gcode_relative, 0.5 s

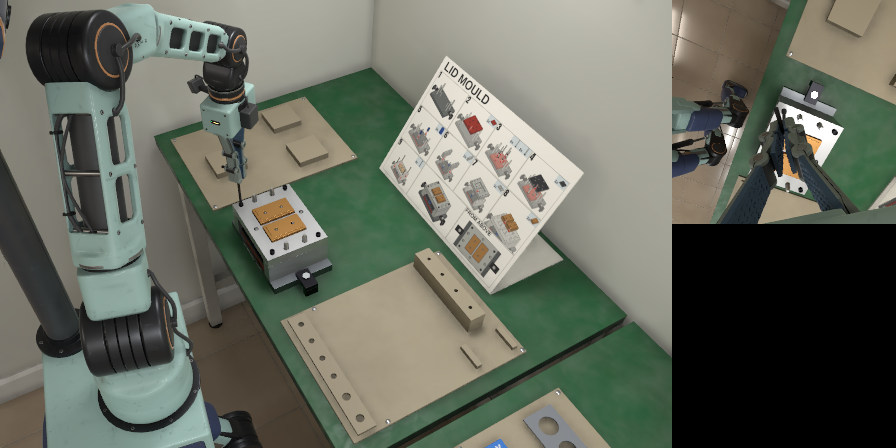R 263 406 173, -1 -1 -100, 67 74 -1, 4. Base. Camera 115 -566 1059, 23 64 -73, 94 -33 1

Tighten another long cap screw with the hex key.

G91 G1 X0.4 Y-0.6 Z-0.1 A0.2 B-0.4 C-50.7 S0.0
